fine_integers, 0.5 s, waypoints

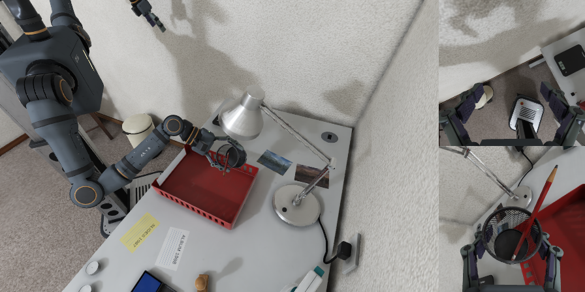R 547 -396 178, 72 -42 -55, -68 -32 -65, 77. L 424 344 402, 41 15 -90, 34 -94 0, 106. Camera 403 -836 734, 15 67 -73, 95 -29 -7
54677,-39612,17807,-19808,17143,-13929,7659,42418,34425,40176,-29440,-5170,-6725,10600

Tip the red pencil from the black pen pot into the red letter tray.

55094,-39356,14995,-14736,18990,-12657,7079,42406,34435,40179,-29436,-5170,-6743,10600
